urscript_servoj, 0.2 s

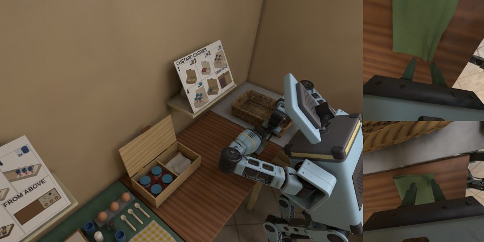R joints 134 42 -105 134 -97 79 1, 397 -154 51, 15 0 -99, -99 0 -15, 36. L joints 129 29 -100 126 83 -82 9, 404 79 52, 15 0 -99, -99 0 -15, 36. Torso joints 337. Base. Camera 84 1054 1141, 51 -57 -65, -75 -67 0
servoj([2.3348, 0.7413, -1.8406, 2.3355, -1.6966, 1.3740, 0.0261]) # right
rq_move(171) # right
servoj([2.2580, 0.4975, -1.7424, 2.2040, 1.4468, -1.4329, 0.1502]) # left
rq_move(172) # left
set_torso([0.337])
set_base([0.000, 0.000, 0.0000])

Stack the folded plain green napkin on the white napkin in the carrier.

servoj([2.3532, 0.7379, -1.8106, 2.2978, -1.6095, 1.3955, -0.0039]) # right
rq_move(164) # right
servoj([2.2704, 0.5017, -1.7099, 2.1765, 1.5243, -1.4488, 0.1313]) # left
rq_move(165) # left
set_base([0.000, 0.000, -0.0005])
